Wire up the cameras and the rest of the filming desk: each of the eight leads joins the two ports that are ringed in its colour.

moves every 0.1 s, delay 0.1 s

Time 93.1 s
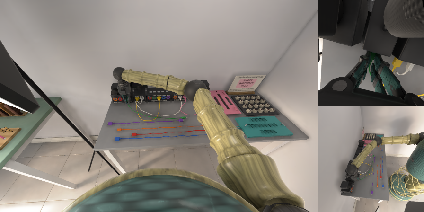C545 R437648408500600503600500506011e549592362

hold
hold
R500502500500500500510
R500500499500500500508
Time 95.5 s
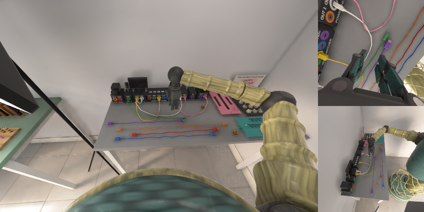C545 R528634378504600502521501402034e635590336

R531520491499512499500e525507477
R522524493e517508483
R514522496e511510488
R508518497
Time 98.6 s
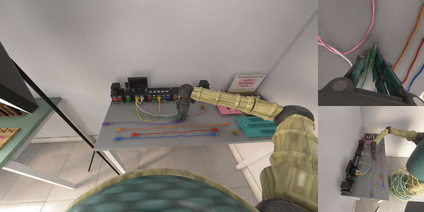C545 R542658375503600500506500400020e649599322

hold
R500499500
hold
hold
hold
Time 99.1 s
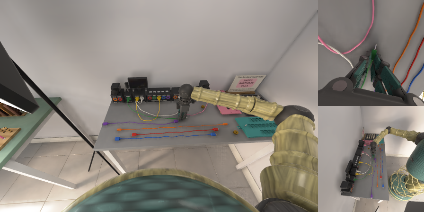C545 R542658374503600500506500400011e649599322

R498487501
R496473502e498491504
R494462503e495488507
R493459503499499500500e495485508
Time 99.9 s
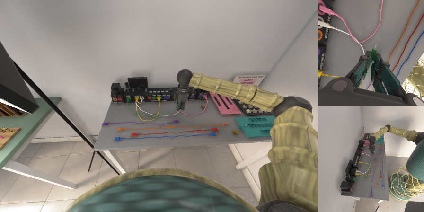C545 R536636378503600501518500402011e645591328

R470497517500472500500e474498522
R470499517500472500500e474498521
R470499516501472500500e474501519
R469498516501472501500e474499518
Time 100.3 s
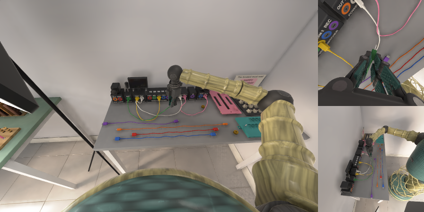C545 R523635385503600501556499417011e633590337

R469499516500472501500e475498517
R470499516500472500500e473498517
R470498517501472500500e472499516
R470498516501471501500e472498515
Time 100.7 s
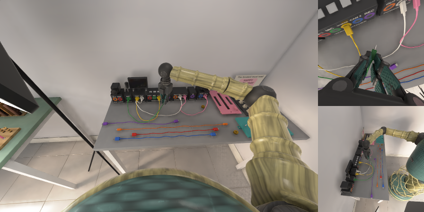C545 R509634392502600502586499449011e621590345

R470500516501471501500e473497514
R472501516501472500500e473499513
R476504513500474500500e477502510
R481508511500478500500e483502507
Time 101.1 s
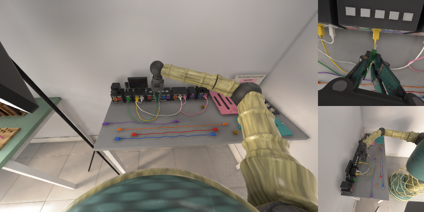C545 R497635399501600503599499490011e609589351

R486518510501486501500e486508505
R490527509e490512503
R494527506e494513501
R498520503e497511500
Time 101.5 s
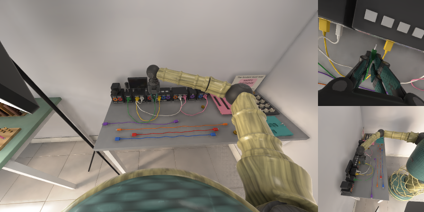C545 R491644404500600503600500507011e602592354

R500511501500500500500
R500506500
hold
R500500500
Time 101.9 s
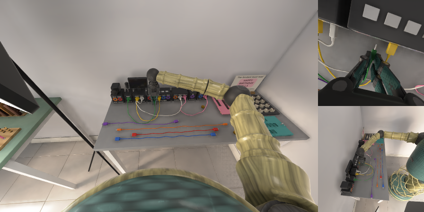C545 R491649404500600503600500507011e601595354

hold
hold
hold
R500500502
R500499505
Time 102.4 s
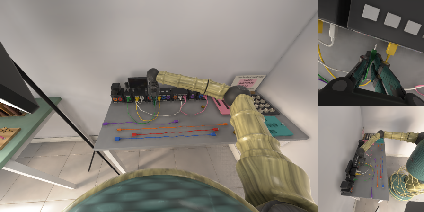C545 R491649405500600503600500507011e601595354

R500499507
R500499508
R500500506
R500500505
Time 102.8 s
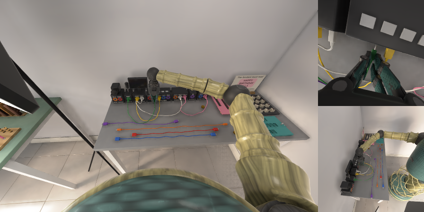C545 R491648408500600503600500507011e600594354

R500500505
R500499506e497502501
R500499506e497502501
R500500507e497501501
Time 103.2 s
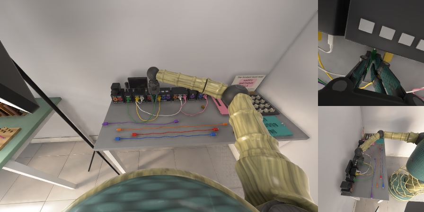C545 R491648410500600502600500507011e599594355

R500500507
R500500508
R500501510
R500501511
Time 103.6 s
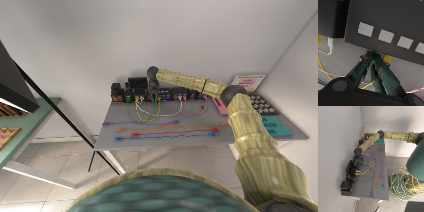C545 R491649411500600501600500507011e598595356

hold
hold
R500501504
R500500501
R500500501502500500500
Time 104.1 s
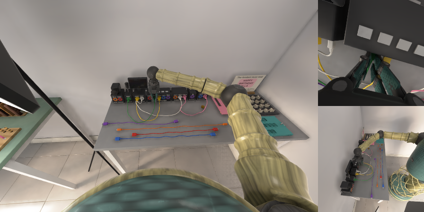C545 R491649412500600502600500507011e598595356

R500500501
hold
hold
R500500500500500500510
R500498499500500500508
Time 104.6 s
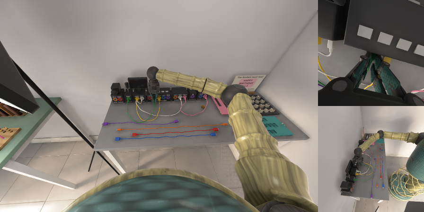C545 R491649411500600503600500507011e598594355

R500488496e503499499
R501477493501500500523
R503469489
R505468484500503500500e509485498
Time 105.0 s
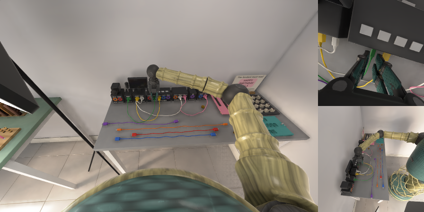C545 R491644410500600503600500507019e599592355

R510479481499512500500e514495495
R515493478499521500500e520500492
R519502476500525500500e523504490
R521504474500526500500e526505488
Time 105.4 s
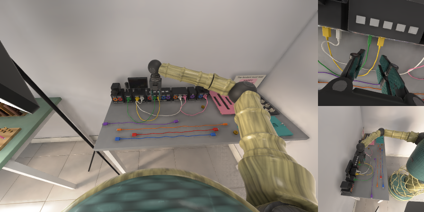C545 R496635402500600503599500489042e606589353

R522506473499527500500e524506488
R522506473499527500500e525504487
R522506473500527500500e525504486
R521505473500527500500e523506486
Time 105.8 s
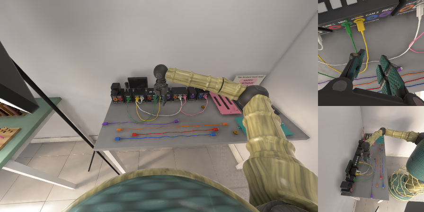C545 R505637390501600503587500451042e617591347

R521505473499526500500e522504486
R522506473499526499500e523504485
R523507473499527499500e523505484
R522508473500526500500e522506483
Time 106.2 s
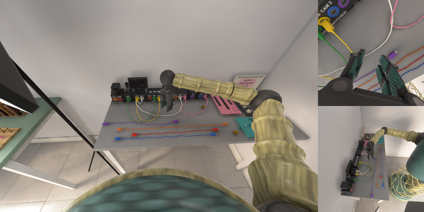C545 R515639378503600503561501421042e628593340

R520510475500522500500e522505483
R517511479499516500500e518506485
R513511484499508499500e512506489
R509509488
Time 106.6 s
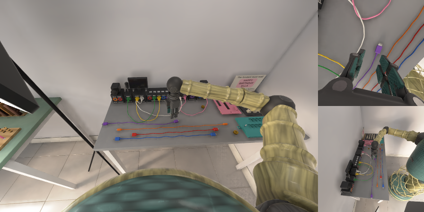C545 R524644368503600502531501405042e638595333

R505506493
R502503496
hold
hold
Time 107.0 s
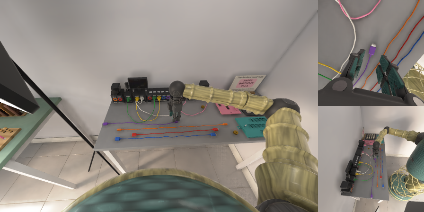C545 R527647364504600502530500404042e640597331

hold
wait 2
R500509501500500501486
R500519501
R500523501e500511498
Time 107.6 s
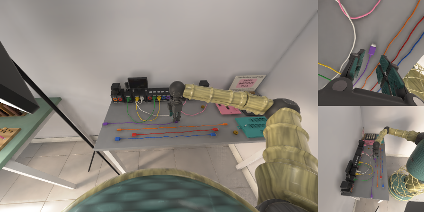C545 R527648364503600501530500405042e641597330

R500521501e500512498
R500515500e500509498
R500509500
R500504500
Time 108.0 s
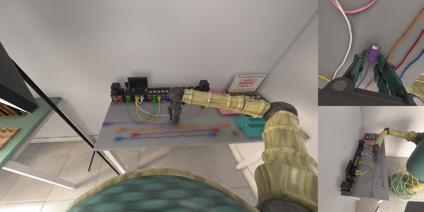C545 R527657365503600501530500405028e641601329

R500503500
hold
R500500499500500500472
hold
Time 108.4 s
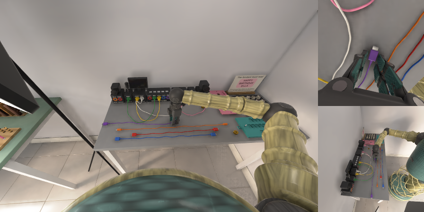C545 R527659365503600501530500405028e641602329

hold
hold
hold
hold
R501488502
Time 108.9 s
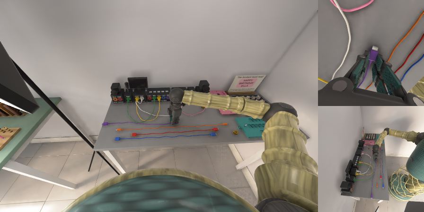C545 R527658365503600501530500405019e641602329

R503477504e503490500
R507469507e504487499
R511468511499497500500e505485498
R517475516499488500500e509487494
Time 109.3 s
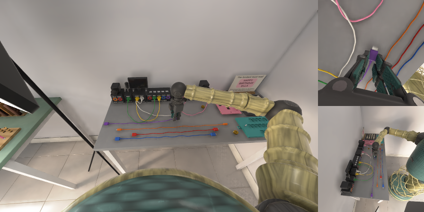C545 R529648367503600501530500405019e642598329

R522485521500479500500e511490491
R526491525500475500500e512490490
R528493527500475500500e511492490
R528493527501474500500e510494490
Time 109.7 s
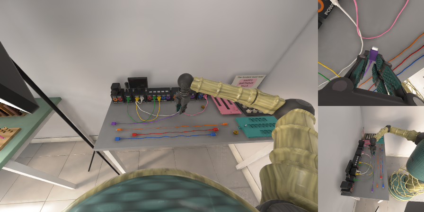C545 R539642377502600501558500419019e647593325

R528493527501474500500e510496490
R529493527501474500500
R529494527500474500500
R528493527500474500500
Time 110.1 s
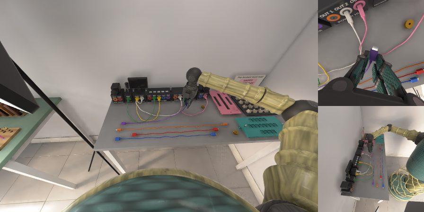C545 R552639389501600502585500447019e651591321

R528493527501474500500e506497494
R528494527501474500500e505498495
R527496525500475500500e503497497
R521500522500478499500e501498499
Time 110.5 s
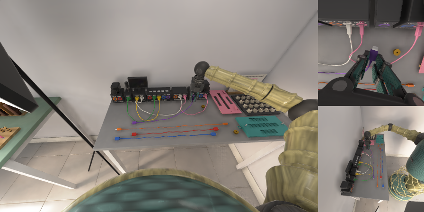C545 R565635401499600502599501484019e654587318

R515508517501482499500e500504499
R510518513501489500500
R507526510
R503524506
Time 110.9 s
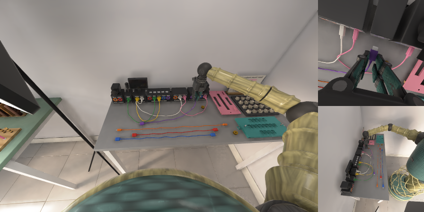C545 R571642408499600502600501506019e654590318

R500517503
R499510501e499505501
R499505500e499504501
Re500502500
